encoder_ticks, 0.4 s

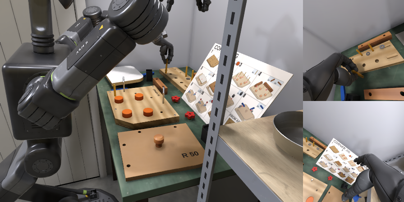R joints 141 18 -77 68 -90 106 -129, 492 -76 433, 0 0 -100, 100 0 0, 96, tips 15 -12 123, 21 106 124, 4 106 125, -13 107 122, -28 104 102. L joints 133 50 -121 98 76 -68 69, 583 298 133, 2 1 -100, -95 -32 -2, 0, tips 15 -40 124, 24 -58 125, 6 -50 125, -10 -42 57, -22 -42 52. Torso joints 209. Base. Camera 159 -761 492, 27 84 -47, 95 -30 1
3647,2252,1167,2821,1026,3250,577,96,15,-12,123,21,106,124,4,106,125,-13,107,122,-28,104,102,3565,2613,670,3168,2917,1275,2835,0,15,-40,124,24,-58,125,6,-50,125,-10,-42,57,-22,-42,52,209,0,0,2048

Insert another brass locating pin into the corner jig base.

3643,2254,1166,2825,1026,3248,579,96,15,-12,123,21,106,124,4,106,125,-13,107,122,-28,104,102,3625,2589,673,3378,2913,1121,3131,0,16,-47,122,23,-50,123,6,-49,124,-10,-43,56,-21,-42,51,211,0,0,2048
